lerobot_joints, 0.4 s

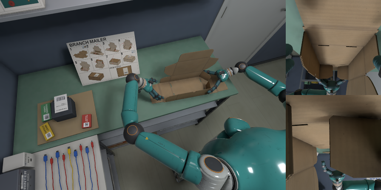R joints 46 51 -39 84 117 -60 -159, 503 -117 49, 7 86 -51, -100 9 1, 126, tips 0 -92 135, 12 75 146, -12 77 144. L joints 67 60 -57 68 126 -77 -173, 530 223 82, -6 -69 -72, 100 -10 1, 112, tips 0 65 145, 12 -64 146, -12 -64 147. Torso joints 486. Base. Camera 93 478 959, 43 -15 -89, -30 -95 1
{"right_j1.pos": 46.4, "right_j2.pos": 51.2, "right_j3.pos": -39.2, "right_j4.pos": 84.2, "right_j5.pos": 116.9, "right_j6.pos": -59.7, "right_j7.pos": -158.7, "right_grip.pos": 100, "right_thumb_x.pos": 0.0, "right_thumb_y.pos": -91.8, "right_thumb_z.pos": 135.1, "right_index_x.pos": 11.5, "right_index_y.pos": 75.0, "right_index_z.pos": 146.3, "right_middle_x.pos": -11.5, "right_middle_y.pos": 77.3, "right_middle_z.pos": 144.5, "left_j1.pos": 66.6, "left_j2.pos": 60.1, "left_j3.pos": -57.4, "left_j4.pos": 67.6, "left_j5.pos": 125.7, "left_j6.pos": -76.7, "left_j7.pos": -173.2, "left_grip.pos": 89, "left_thumb_x.pos": 0.0, "left_thumb_y.pos": 65.4, "left_thumb_z.pos": 145.3, "left_index_x.pos": 11.5, "left_index_y.pos": -63.7, "left_index_z.pos": 146.5, "left_middle_x.pos": -11.5, "left_middle_y.pos": -64.2, "left_middle_z.pos": 146.8, "t1.pos": 485.9, "forward.pos": 0.0, "left.pos": 0.0, "turn_left.pos": 0.0}

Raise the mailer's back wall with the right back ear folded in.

{"right_j1.pos": 46.3, "right_j2.pos": 51.1, "right_j3.pos": -39.3, "right_j4.pos": 84.0, "right_j5.pos": 116.7, "right_j6.pos": -59.5, "right_j7.pos": -158.8, "right_grip.pos": 100, "right_thumb_x.pos": 0.0, "right_thumb_y.pos": -82.9, "right_thumb_z.pos": 139.7, "right_index_x.pos": 11.5, "right_index_y.pos": 62.4, "right_index_z.pos": 150.5, "right_middle_x.pos": -11.5, "right_middle_y.pos": 73.9, "right_middle_z.pos": 146.1, "left_j1.pos": 66.4, "left_j2.pos": 58.8, "left_j3.pos": -57.6, "left_j4.pos": 67.7, "left_j5.pos": 124.9, "left_j6.pos": -75.6, "left_j7.pos": -172.6, "left_grip.pos": 100, "left_thumb_x.pos": 0.0, "left_thumb_y.pos": 78.1, "left_thumb_z.pos": 143.3, "left_index_x.pos": 11.5, "left_index_y.pos": -79.1, "left_index_z.pos": 143.0, "left_middle_x.pos": -11.5, "left_middle_y.pos": -79.1, "left_middle_z.pos": 143.3, "t1.pos": 485.8, "forward.pos": 0.0, "left.pos": 0.0, "turn_left.pos": 0.0}
